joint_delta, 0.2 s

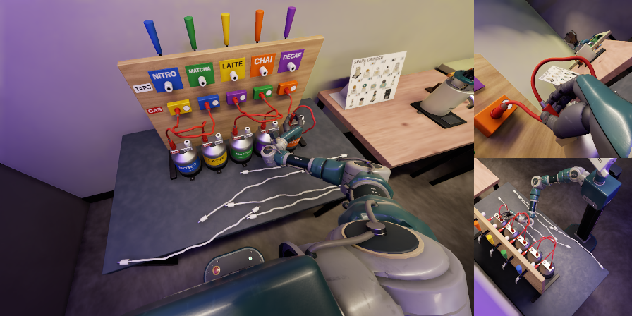R joints 36 49 -71 82 -40 -95 -163, 593 -424 214, 94 -34 3, -34 -91 23, 9, tips 24 41 122, 23 68 127, 4 62 126, -10 43 56, -21 42 51. Torso joints 730. Base. Head -16 56. Camera 115 -23 720, 54 -15 -83, -28 -96 0

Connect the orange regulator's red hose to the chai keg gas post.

R495488495492507508501492t497532481i497472490m501478489r500499500l500500500 T499 B500500500
